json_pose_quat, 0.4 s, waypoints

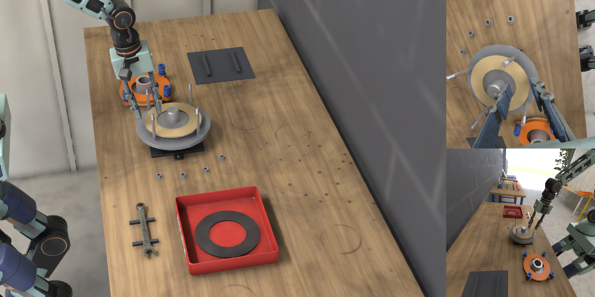R 462 -1 113, 17 1 -99, -99 0 -17, 40. Base. Camera 363 -1563 1231, 14 76 -63, 98 -19 -1
{"arm": {"position": [0.462, -0.001, 0.113], "rotation": [0.063, -0.706, 0.703, -0.058], "gripper": 0.040}, "base": [0.000, 0.000, 0.000]}

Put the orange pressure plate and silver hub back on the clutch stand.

{"arm": {"position": [0.463, 0.015, 0.173], "rotation": [0.057, -0.737, 0.671, -0.057], "gripper": 0.044}}
